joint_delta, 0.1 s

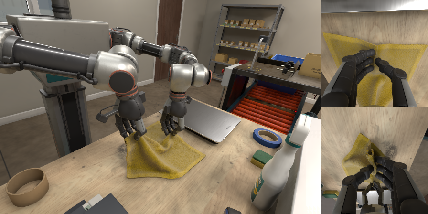R joints 102 21 -109 79 -70 71 53, 584 -42 116, 0 17 -98, -100 0 0, 4, tips 0 -11 145, 23 8 147, 0 11 147, -23 7 147. L joints 81 28 -83 77 -98 91 42, 604 142 51, 0 0 -100, 99 -11 0, 3, tips 0 10 145, 23 -8 146, 0 -11 147, -23 -8 146. Torso joints 710. Camera 912 -320 445, -56 68 -46, 74 67 8

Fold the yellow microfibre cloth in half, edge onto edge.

R500500500500500500500496t500502499i500500499m500496499r500499499 L505500502501503505500497t500499500i500500500m500504499r500500500
